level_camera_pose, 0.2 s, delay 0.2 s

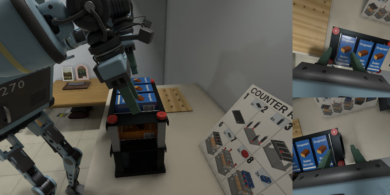R -34 191 329, 34 94 4, 10 0 -99, 58. L -48 180 556, 20 98 3, 10 1 -99, 58. Base. Camera 1307, -1 48 88, 100 2 0
R492548332534594504510500401058 L488545389520598503510501401058 B500500500

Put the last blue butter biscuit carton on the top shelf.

R492548332534594504511500401058 L485541405520598503510501401058
